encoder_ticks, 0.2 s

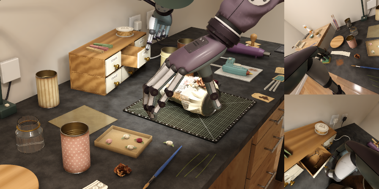R joints 23 35 -30 79 -29 33 89, 495 -759 143, 29 8 -95, -28 -95 -16, 9, tips 15 24 139, 15 60 140, 7 34 79, -9 32 69, -22 32 62. L joints -88 57 -64 101 22 30 23, 558 -79 240, 0 0 -100, -100 0 0, 114, tips 15 24 137, 21 -109 141, 4 -109 141, -13 -110 136, -28 -111 118. Torso joints 474. Camera 767 573 583, -17 -89 -42, -98 18 2
2307,2444,1705,2951,1715,2425,3062,9,15,24,139,15,60,140,7,34,79,-9,32,69,-22,32,62,1050,2699,1315,3195,2294,2386,2305,114,15,24,137,21,-109,141,4,-109,141,-13,-110,136,-28,-111,118,474

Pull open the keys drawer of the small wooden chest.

2307,2445,1705,2950,1715,2423,3064,9,15,24,139,15,60,140,6,35,79,-9,32,69,-22,32,62,1050,2699,1315,3195,2294,2386,2305,114,15,24,137,21,-109,141,4,-109,141,-13,-110,136,-28,-111,118,474
